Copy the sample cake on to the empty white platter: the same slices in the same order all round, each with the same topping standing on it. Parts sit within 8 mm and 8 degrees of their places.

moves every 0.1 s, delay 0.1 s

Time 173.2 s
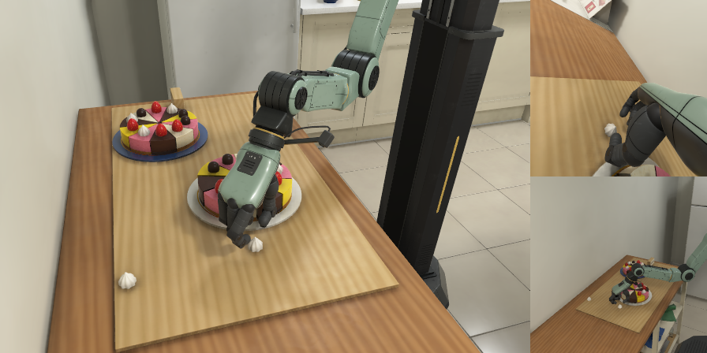C533 R496639406500600501445500416021t522528629i522585630m508552589r486548579e555596504

R500515500i500495500
R500509500t500502500i500495500
R500505500i500495500
R500502500t500502500i500495500
Rt500503500i500495500
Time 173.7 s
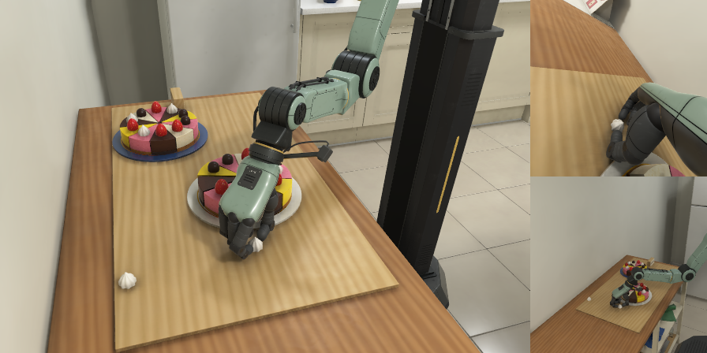C533 R496644406500600500445500416013t522532629i523577631m508552589r486548579e555596505

Rt500504500i500495500
Rt500502500i500498500
Rt500501499i500498499m500500499r500500499
Rm500500497r500500497
Rt501502498i501496498m500500496r500500496
Rm500500496
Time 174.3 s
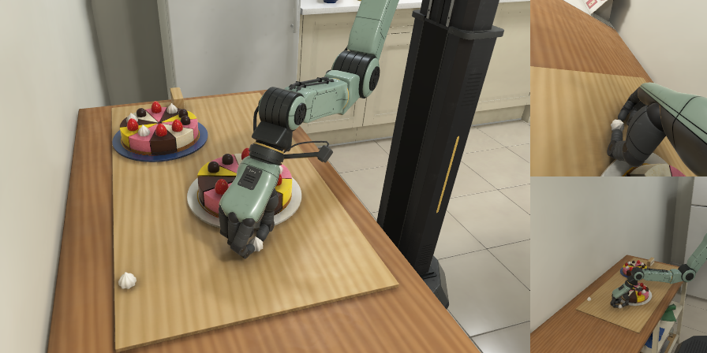C533 R496644406500600500445500416010t522534629i524575631m508552587r486549578e555596505

Rm500500497r500501497
Rt500502499m500500497
R500497500i500497499r500501498
R500493500
R500487500
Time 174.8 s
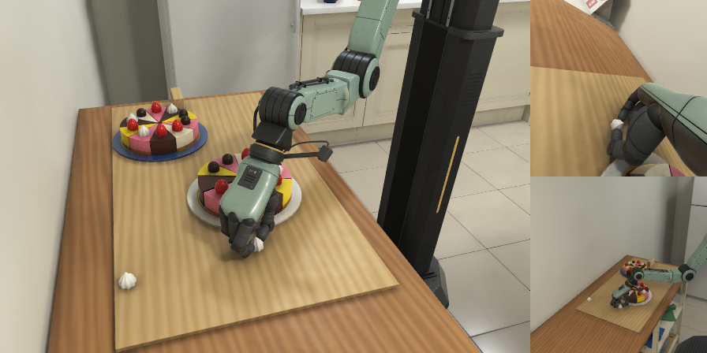C533 R496643406500600500445500416009t523535629i524574631m508552583r486550574e555596505

R500483500
R500483500
R500486500
R500492500
hold
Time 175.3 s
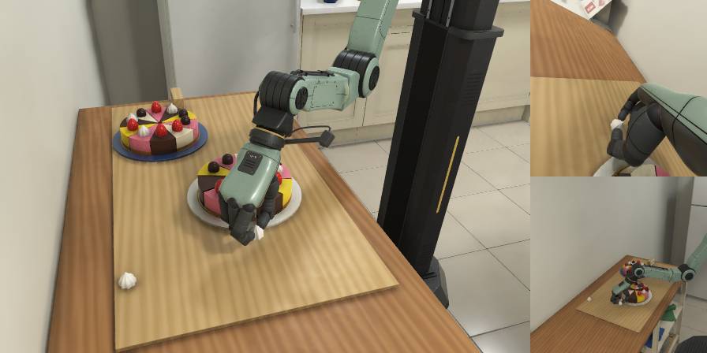C533 R496636406500600500445500416009t523535629i524575631m508552582r486550573e554595504

hold
hold
R496490507500501500500
R490479516500503500500
R483473528500505500500
R478472538500507500500
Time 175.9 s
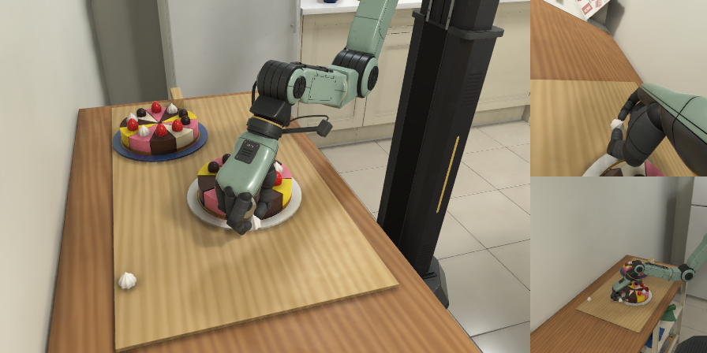C533 R493629410500600500443500418009t523535629i524575631m508552582r486550573e553596507

R474474545500508499500
R473479546501509499500
R475487541501508500500
R478496536501507500500
R482509531501506500500
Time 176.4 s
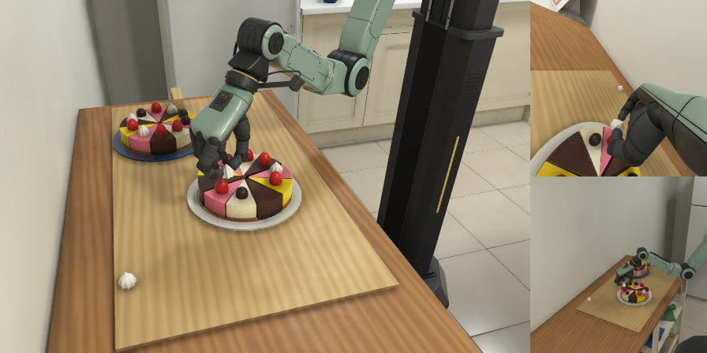C533 R479618433500600499431499427009t523535629i524575631m508552582r486550573e550599515

R485521525501505500500
R489527519501504500500
R493525513500503500500
R496520507
R499514502
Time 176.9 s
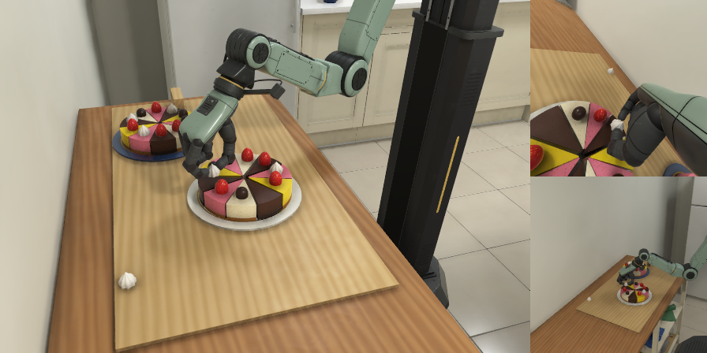C533 R473630445501600500426500433009t523535629i524575631m508552582r486550573e552602522

R500507500
hold
hold
R501501500t499501500
R501502500t499500500i500499500
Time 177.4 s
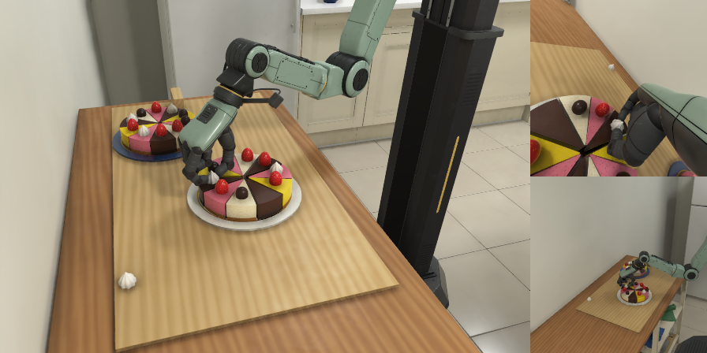C533 R472632445500600500426500433009t523535629i524575631m508552582r486550573e553602522

Rt500499500i500501500
R500501500
R499499500t501499500i500502500
R499495499t501498500i500502500
R499487497501499501500t500496500i499503500
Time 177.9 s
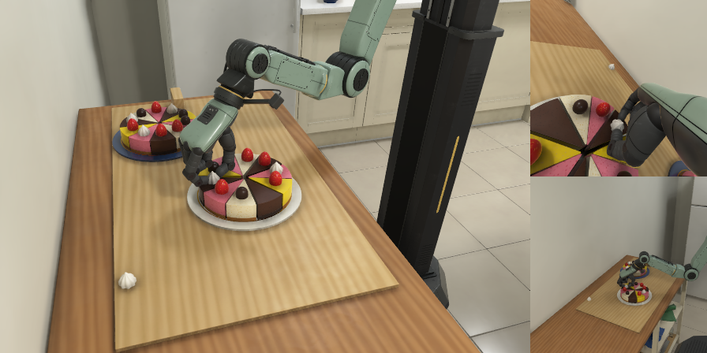C533 R472632445500600500426500433011t523534629i524576631m508552582r486550573e553602522

R497478493502497502500t500493501i499508500m500500503r500499503
R490474479505493504500t499493501i499509500m500500505r500499505
R482474464508487508500t499496500m500500506r500499505
R477473452509483511500t500500499
R475472447510482513500t500501499r500500502
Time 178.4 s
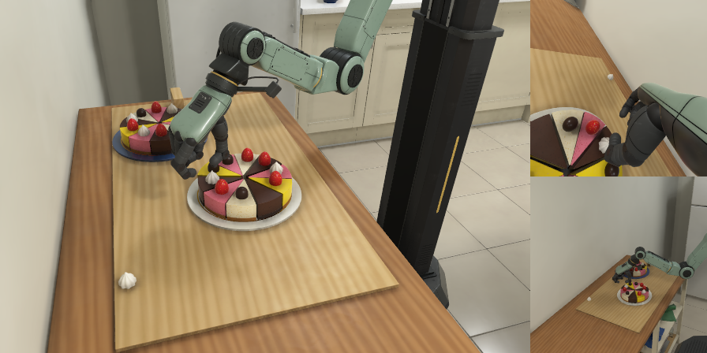C533 R466620433490599508437500423024t522526629i522586631m508552588r486548578e543592508

R475472446509481515500m500500501
R475473446507480516500
R475475448506481517500
R476476450505481517500
R478479454503482515500
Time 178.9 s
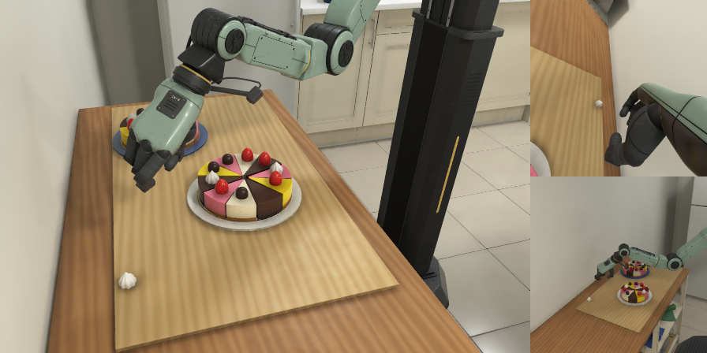C533 R451605404459590515468501405023t522527629i522586631m508552589r486549580e533570488

R480482458501484514500
R482486465500486513500
R485490473500489510500
R490495482499492507500
R495498491
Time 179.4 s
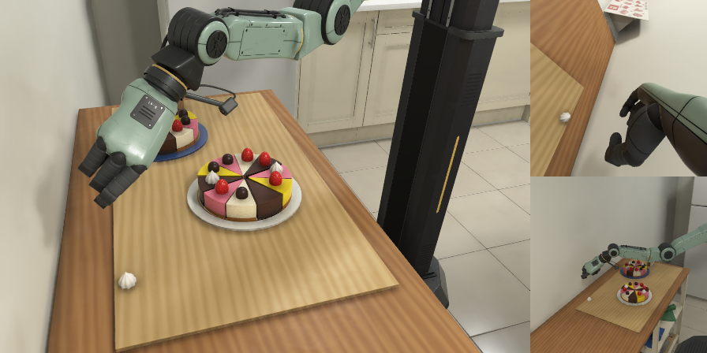C533 R441597384438578506493501400023t522527629i522586631m508552589r486549580e528553478

hold
hold
hold
R500502500
R500506500e500506500
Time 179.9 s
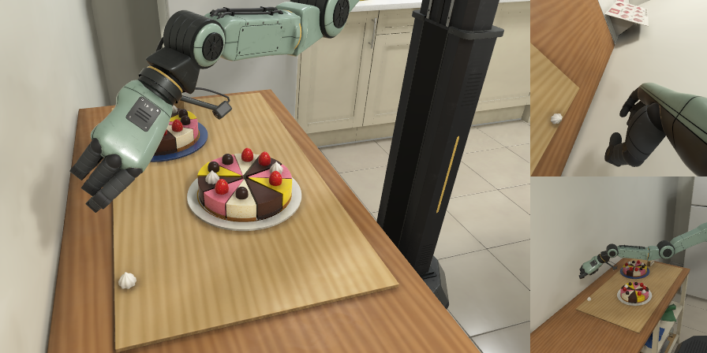C533 R440597383436577503495500400023t522527629i522586631m508552589r486549580e527553478

R500511501e500512500
R500517501e500517500
R499522500e500519500
R500526500e500521500
R500523500e500521500
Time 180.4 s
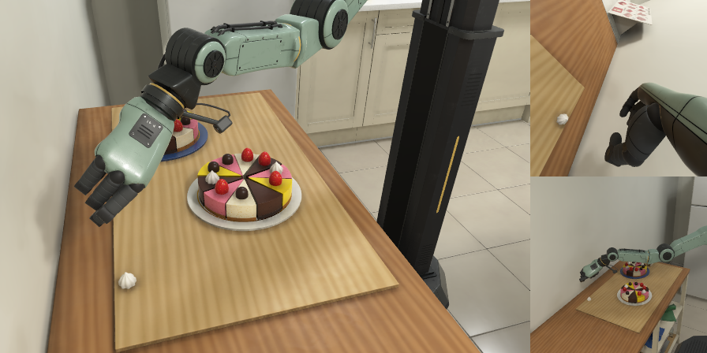C533 R440606383436577503495500400023t522527629i522586631m508552589r486549580e527562479

R500519500e500521500
R500520500e500521500
R500521500e500521500
R500520500e500521500
R500520500e500521500
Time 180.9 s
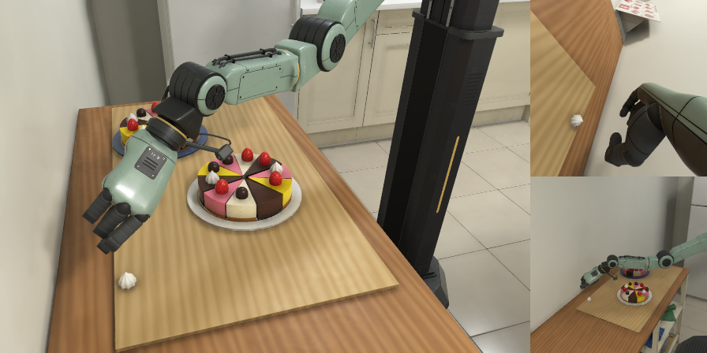C533 R440618383436577503495500400023t522527629i522586631m508552589r486549580e527573478

R500520500e500521500
R500521500e500522500
R500522500e500522500
R500522500e500522500
R500518500e500522500
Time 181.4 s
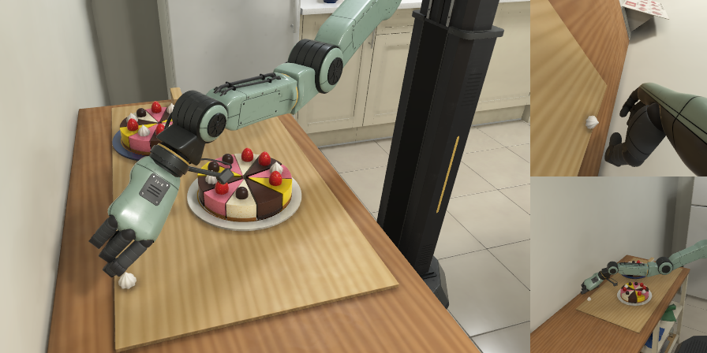C533 R440630383436577503495500400023t522527629i522586631m508552589r486549580e527585478

R500511501e500518500
R500505501e500509500
hold
hold
hold
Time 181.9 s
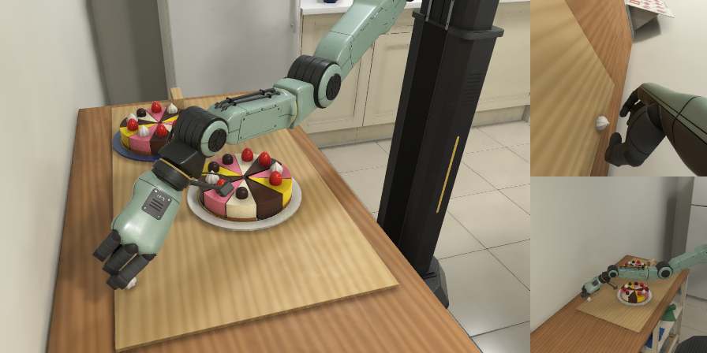C533 R440634383436577503495500400023t522527629i522586631m508552589r486549580e527590479

hold
R500510500500500501500t500503500i500497500
R500519500t500505500i501495500
R500520500i501495500
R500515500i501495500
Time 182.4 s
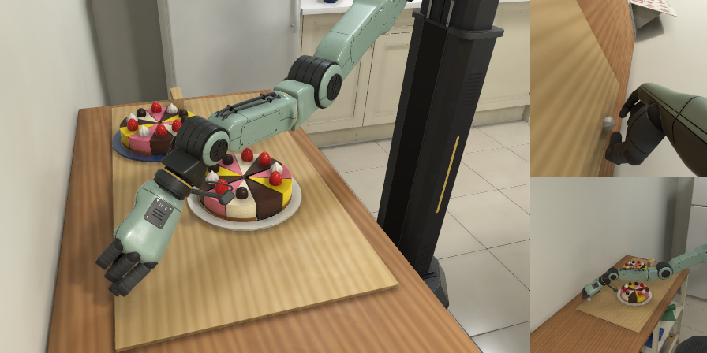C533 R440640383436576503495500400017t522531629i523582631m508552589r486549580e528590478

R500510501i500495500
R500505501t500501500i500495500
R500502500501499500500t500502500i500495500
Rt500503500i501495500
R500500500500500500500t500504500i501495500
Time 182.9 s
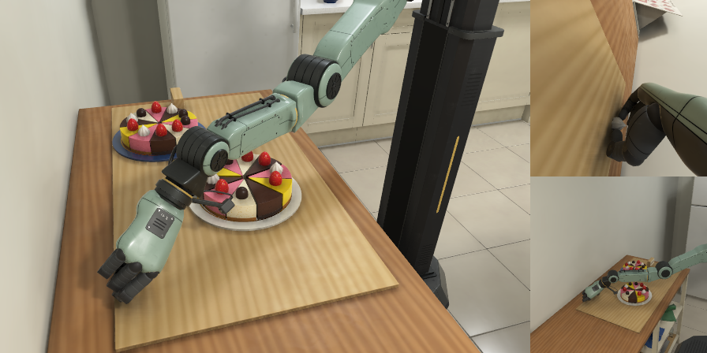C533 R439643383435576503495501400011t522534629i524575631m508552589r486549580e527590478

Rt500500499i500499499
Rt500501499i500498498m500500497r500500497
Rm500500496r500500496
R500500500t500503499i500497499
Rm500500497r500500497
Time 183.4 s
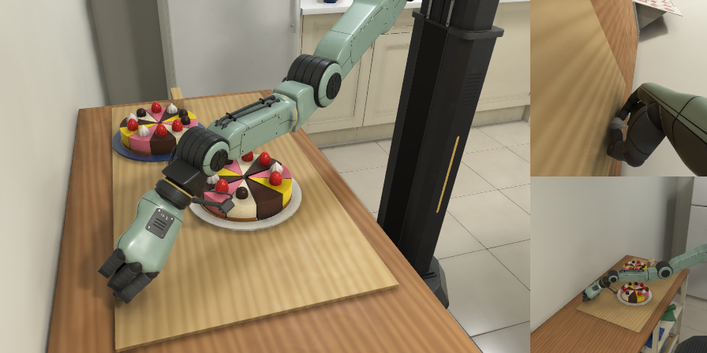C533 R440643383436576503495500400010t522534628i524574630m508552586r486549576e527590478

Rm500501497r500501497
hold
R500497500
R500493500
R500487500
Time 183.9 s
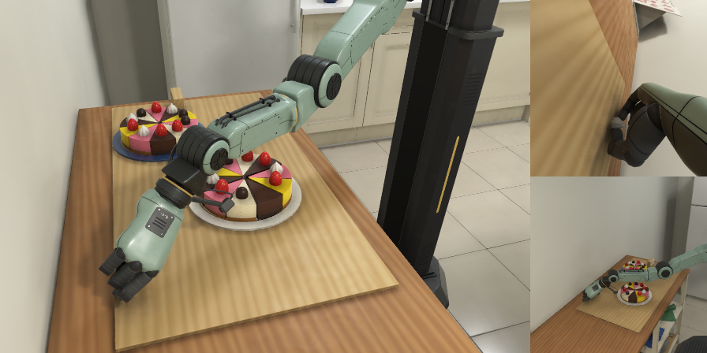C533 R440642383436576503495500400009t522535628i524574631m508553583r486550573e528590478

R500484500
R500483500
R500486500
R500492500
hold
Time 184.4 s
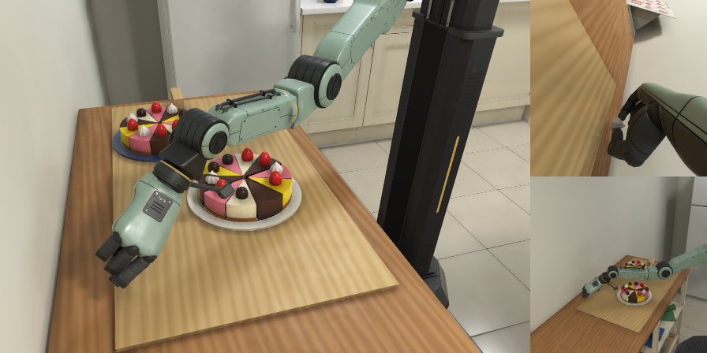C533 R440634383436576503495500400009t522535628i524574631m508553583r486550573e528590478

hold
R505493504505500501500
R513486509511499503500
R523483516517497505500
R532484524522496506500
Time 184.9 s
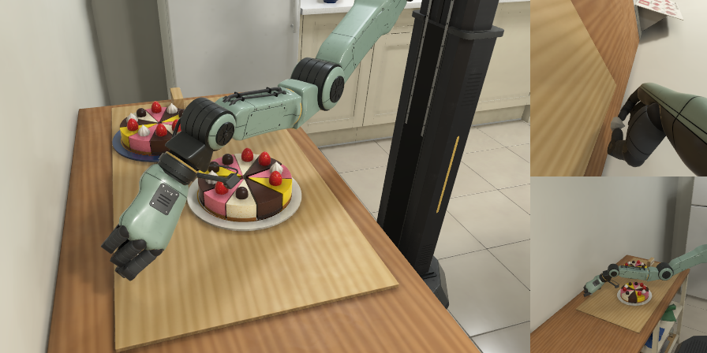C533 R445629387432572513498515401009t522535628i524574631m508553583r486550573e531594478

R538484529527496508500
R541487531530496510500
R542490532531496511500
R541493533532497511500
R543494535531497512500
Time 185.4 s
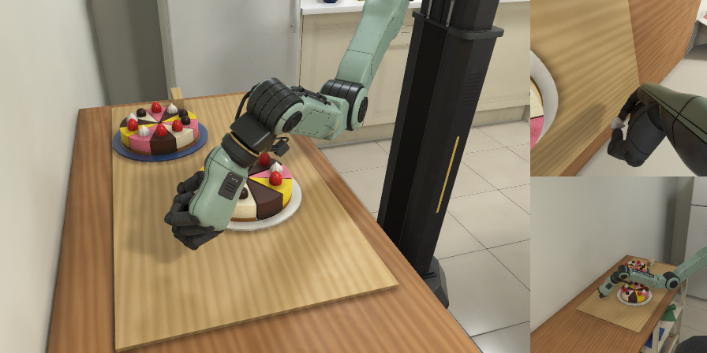C533 R466622405418544537499563422009t522535628i524574631m508553583r486550573e547605476

R545495537528496513500
R543497537519496510500
R539498534509497506500
R532501529499497500500
R526503525489497495500
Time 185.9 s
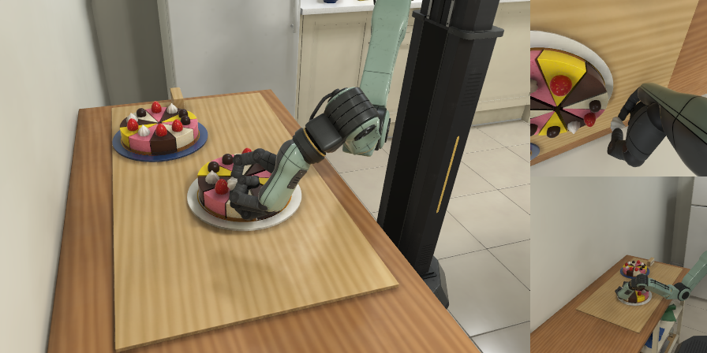C533 R486619422410522538494580441009t522535628i524574631m508553583r486550573e561620484

R521504521483498492500
R516507517477499488500
R511509514474499484500
R507509512473499483500
R505508510472499482500
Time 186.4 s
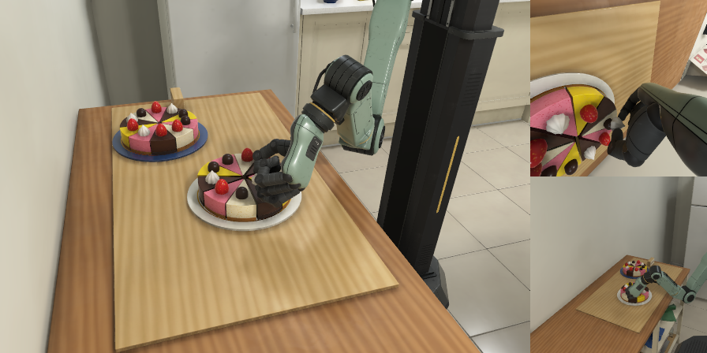C533 R496625431418556515514545412009t522535628i524574631m508553583r486550573e562635503

R503506508473499482500
R501505506476500484500
R499505505480500487500
R499507503486500491500
R500510502
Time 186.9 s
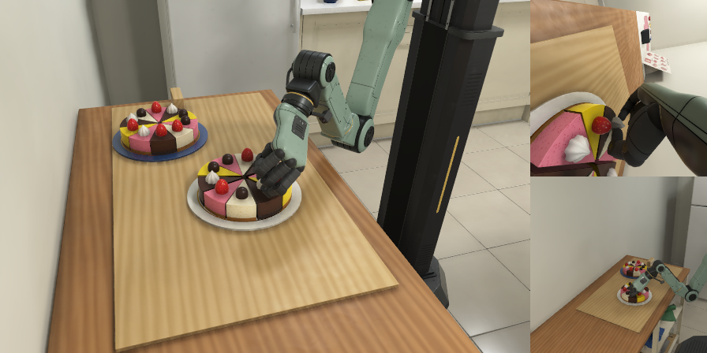C533 R497629433436576488521502402009t522535628i524574631m508553583r486550573e561641518

R500509500498500499500
R500505500
hold
R500501500
hold
Rt501501500
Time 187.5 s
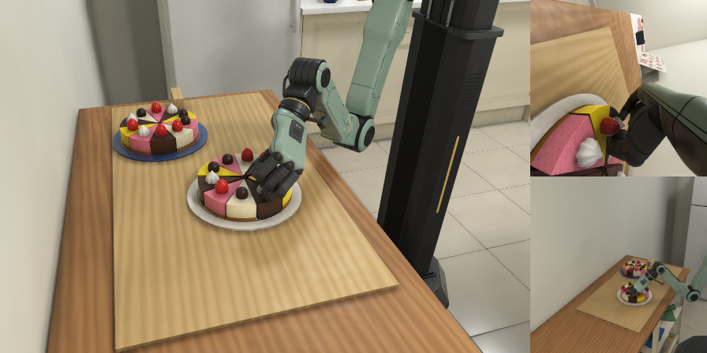C533 R498631433437576487521500402009t522535628i524574631m508553583r486550573e562642520

hold
Rt501500500i500499500
R499502500t500500499i500501500
Rt500499500
R500501500t500498500i500501500
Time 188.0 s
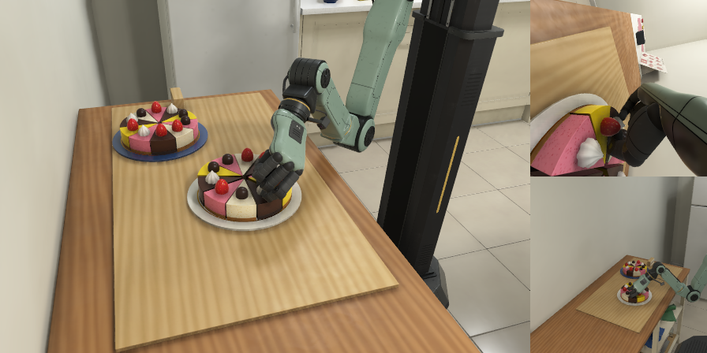C533 R497632433437577487521500402010t522535628i524575631m508553583r486550573e562642520

R500499500t500498500i500501499
R500495500t500496500i500503500
R500485500t500493501i499508500m500500502r500500502
R500475500t500492502i499510500m500500504r500499504
R500481500t500495500m500499505r500499505
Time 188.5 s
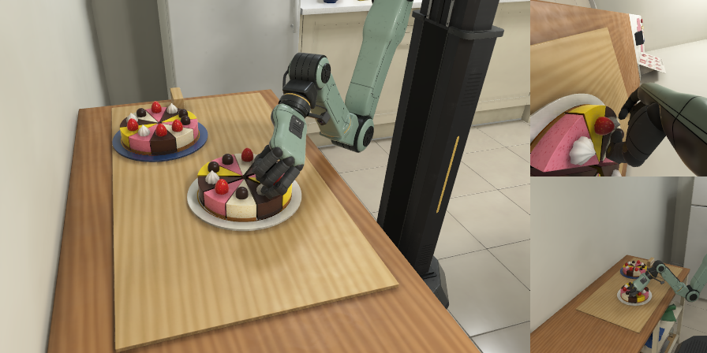C533 R498626433437576486521500402021t522528629i523583631m508553584r486549575e560640517

R500493500t500499500m500500504r500499504
Rt500501499m500500503
Rr500500502
Rr500500501
R500497500e500497500
R500491500e500491500
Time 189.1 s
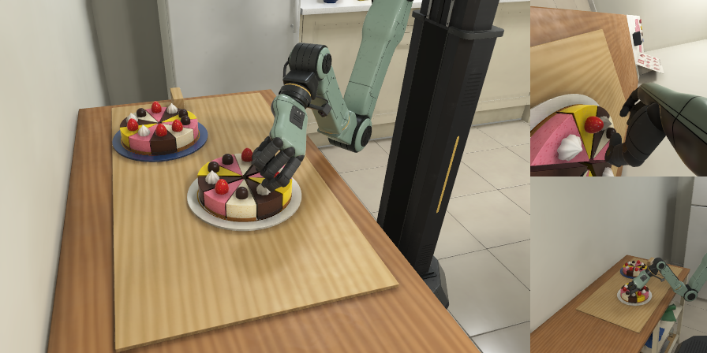C533 R498623433437577487521500402024t522527629i523586630m508553589r486548580e559639516

R500484500e500484500
R500478500e499479499
R500473500e497477497
R500476500e498478498
R500480500e500480500
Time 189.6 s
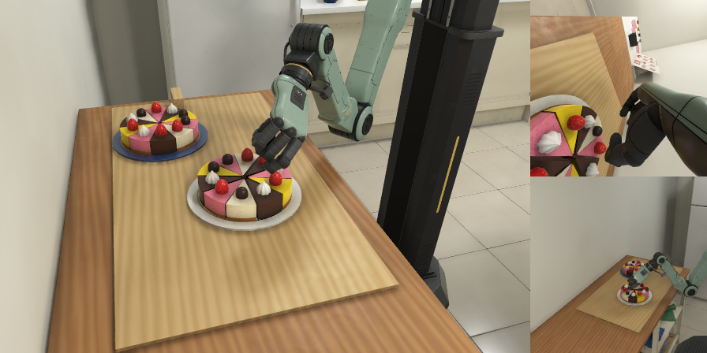C533 R498611433437576486521500402024t522527629i523586630m508553589r486548580e558628515

R500481500e500480500
R500480500e500480500
R500479501e500480500
R500480501e500480500
R500481500e500480500
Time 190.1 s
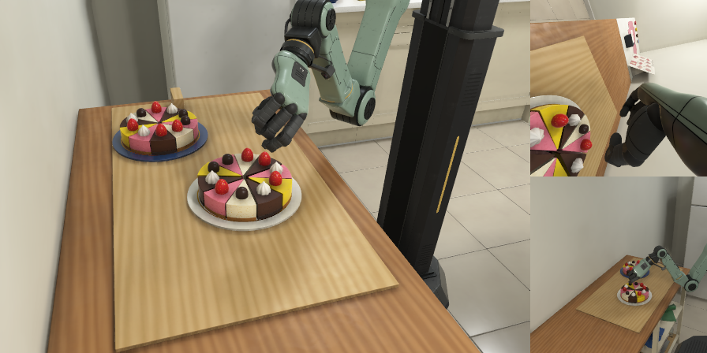C533 R498600433437576487521500402024t522527629i523586630m508553589r486548580e558617515

R500480500e500480500
R500481500e500480500
R500485500e502482502
R500491500e503486504
hold
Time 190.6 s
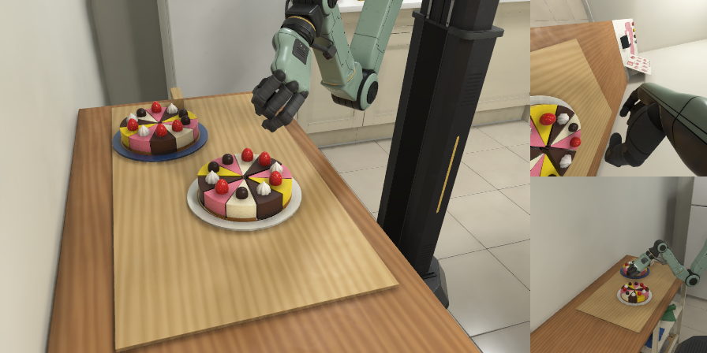C533 R498591433437577487521500402024t522527629i523586630m508553589r486548580e559607516

hold
hold
hold
hold
hold
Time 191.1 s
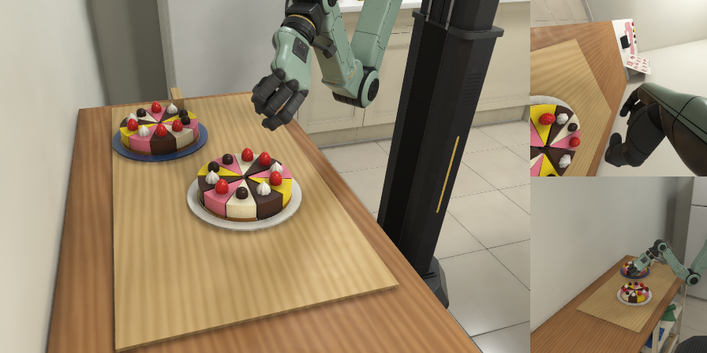C533 R497591433437577487521500402024t522527629i523586630m508553589r486548580e559607516

hold
hold
hold
hold
hold
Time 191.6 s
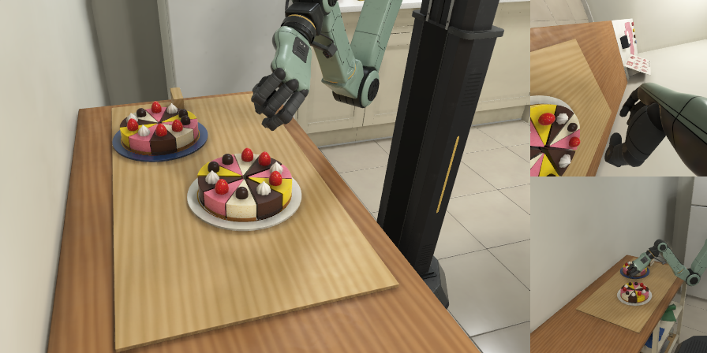C533 R497591433437577487521500402024t522527629i523586630m508553589r486548580e559607516

done
